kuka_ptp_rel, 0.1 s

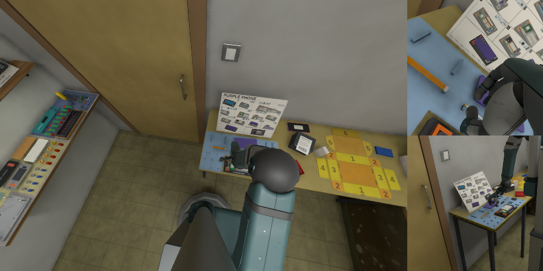R joints -88 60 110 -27 0, 62 528 52, 0 0 -100, 3 100 0, 5, tips 17 32 106, 18 61 107, 6 44 74. Torso joints 802. Base. Head 100 66. Camera -72 232 908, -7 40 -91, 98 18 0

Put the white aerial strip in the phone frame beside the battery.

PTP_REL {A1 1.24, A2 1.00, A3 -1.23, A4 -0.47, A5 -0.18}
